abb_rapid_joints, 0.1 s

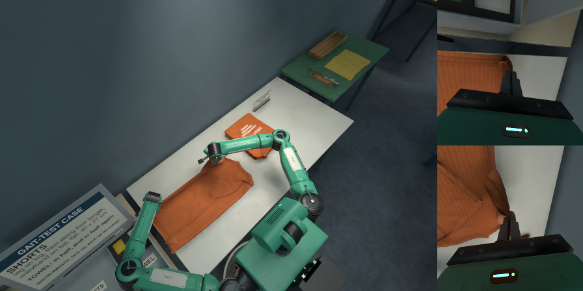R joints 87 34 -87 95 -113 86 -33, 689 -169 971, 35 -10 -93, 94 9 34, 4. L joints 97 41 -112 88 -105 71 138, 705 301 897, 27 20 -94, 96 -10 25, 2. Torso joints 616. Base. Camera 49 278 2240, 44 -35 -82, -67 -74 -4
T_ROB_R: MoveAbsJ [87.2,34.4,-87.3,94.8,-113.1,86.4,-33.3], vmax, fine, tool0;
T_ROB_R: g_MoveTo 3.6;
T_ROB_L: MoveAbsJ [96.8,40.9,-112.2,88.4,-104.9,71.0,138.1], vmax, fine, tool0;
T_ROB_L: g_MoveTo 2.2;
Set_torso [616.1];
Set_base [0.0,0.0,0.0];

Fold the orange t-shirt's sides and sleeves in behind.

T_ROB_R: MoveAbsJ [86.6,36.1,-87.5,100.6,-115.6,87.7,-25.7], vmax, fine, tool0;
T_ROB_R: g_MoveTo 2.9;
T_ROB_L: MoveAbsJ [96.9,42.9,-112.5,92.3,-107.6,69.7,140.6], vmax, fine, tool0;
T_ROB_L: g_MoveTo 0.0;
Set_base [0.1,-0.1,0.0];
